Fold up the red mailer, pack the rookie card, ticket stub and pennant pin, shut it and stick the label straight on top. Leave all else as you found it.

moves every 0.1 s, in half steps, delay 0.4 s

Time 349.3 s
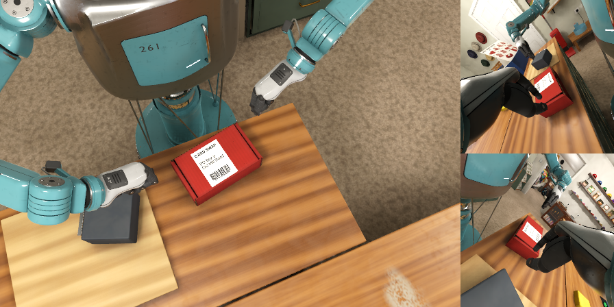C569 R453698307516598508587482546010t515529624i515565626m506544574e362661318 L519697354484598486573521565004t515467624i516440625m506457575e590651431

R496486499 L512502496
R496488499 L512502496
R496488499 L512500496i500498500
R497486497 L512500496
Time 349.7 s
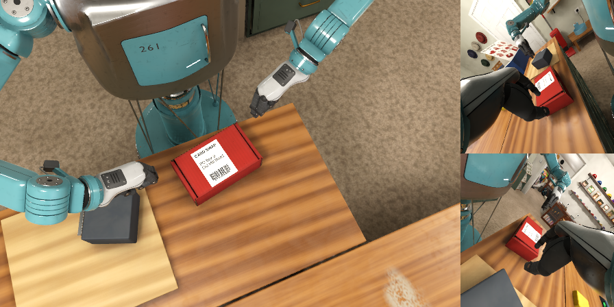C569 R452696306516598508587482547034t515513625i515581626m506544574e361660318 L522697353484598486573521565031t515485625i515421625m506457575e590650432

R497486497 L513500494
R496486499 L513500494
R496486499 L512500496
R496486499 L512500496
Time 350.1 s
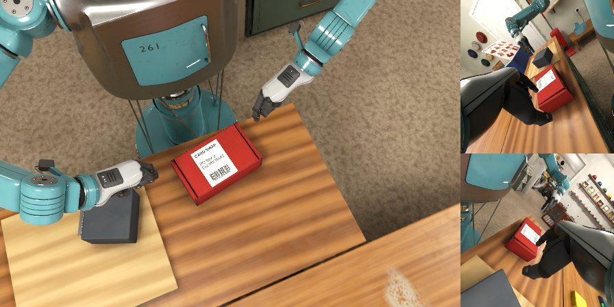C569 R452693306516598508586482547037t515511624i515582626m506544574e361659317 L524697352484598486573521565038t515490625i515417625m506457575e590650433

R499490497 L510502497
hold
R500500500
hold
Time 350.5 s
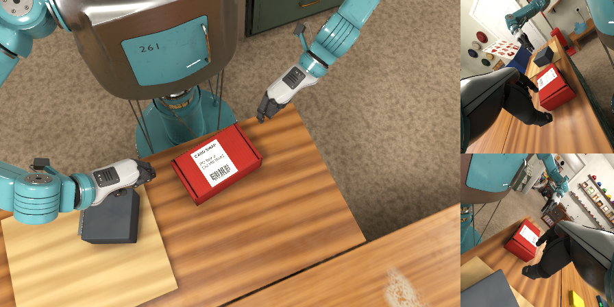C569 R451690305516598508586482547037t515511624i515582626m506544574e361658317 L527697351484598486573521565038t515490625i515417625m506457575e590649433

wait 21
R523528525494500511500
R544556549488500521500
R556568564487500525500
R556568564487500525500
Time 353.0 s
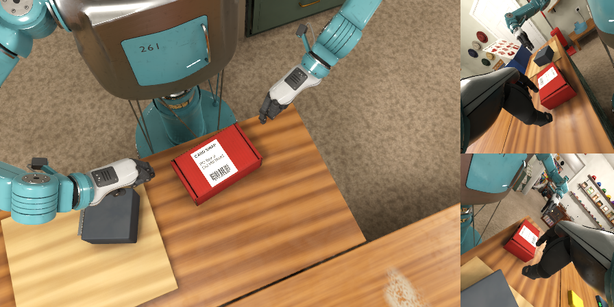C569 R451690305516598508586482547037t515511624i515582626m506544574e361658317 L527697351484598486573521565038t515490625i515417625m506457575e590649433

R553564561487498525500e573518468
R546556550488498523500
R527538531491500514500
R511524512
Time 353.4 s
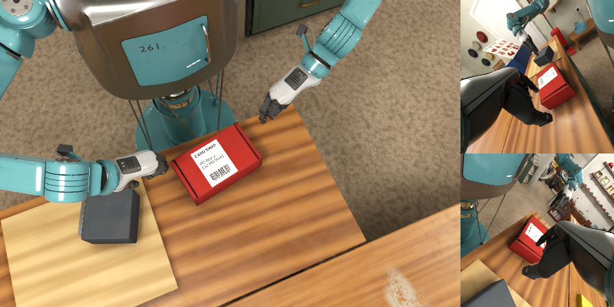C569 R460703317499600500588501548037t515511624i515582626m506544574e371662313 L527697351484598486573521565038t515490625i515417625m506457575e590649433

R499518502500500500500
R501516498
R501518498
R500518500
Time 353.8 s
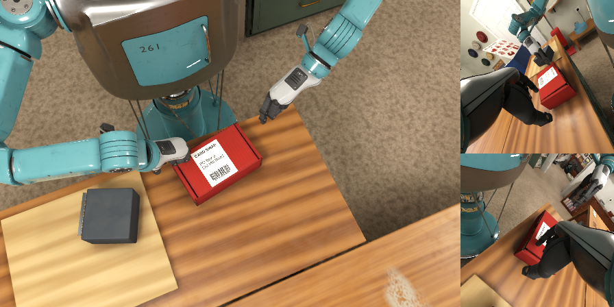C569 R466711324488599493587514548037t515511624i515582626m506544574e381665309 L527697351484598486573521565038t515490625i515417625m506457575e590649433

Ri500502500
Ri500503500
R496508499 L501500498
R496506499i500504500
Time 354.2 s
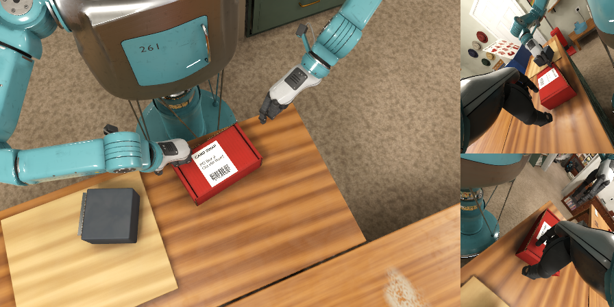C569 R466714324489599493587513548036t515511624i515581626m506544574e381666310 L527697351484598486573521565038t515490625i515417625m506457575e590649433

R498502499
R498500499
R498496499i500503500
R500494500i500503500
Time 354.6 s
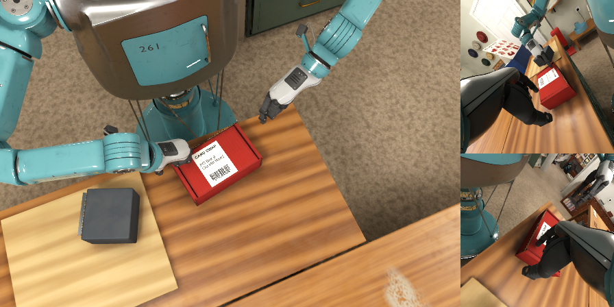C569 R466714324489599494587513548037t515511624i515582625m506544574e381666310 L527697351484598486573521565038t515490625i515417625m506457575e590649433

R500492500i500501500
R498488499i500499500
R487462489502502494500i500498500
R474436476505502491500
R458432462506502489500
